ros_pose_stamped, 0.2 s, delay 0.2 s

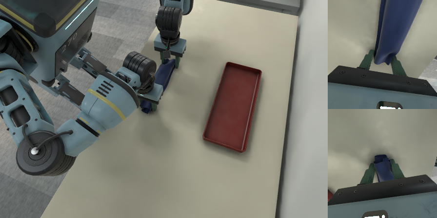R 456 -129 812, 0 0 -100, -100 -2 0, 43. L 457 87 812, 0 0 -100, -100 -2 0, 48. Base. Camera 672 -433 1440, -22 43 -87, 92 39 -4
right_pose: {position: {x: 0.4560, y: -0.1293, z: 0.8121}, orientation: {x: -0.715, y: 0.699, z: 0.002, w: 0.002}}
right_gripper: {position: 0.0432}
left_pose: {position: {x: 0.4567, y: 0.0870, z: 0.8121}, orientation: {x: 0.716, y: -0.699, z: 0.002, w: 0.000}}
left_gripper: {position: 0.0482}
base: {forward: 0.0000, left: 0.0000, turn_left: 0.000}

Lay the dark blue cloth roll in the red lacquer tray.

right_pose: {position: {x: 0.4568, y: -0.1302, z: 0.8101}, orientation: {x: -0.715, y: 0.700, z: 0.000, w: 0.003}}
right_gripper: {position: 0.0234}
left_pose: {position: {x: 0.4551, y: 0.0866, z: 0.8101}, orientation: {x: 0.715, y: -0.699, z: 0.004, w: -0.003}}
left_gripper: {position: 0.0096}
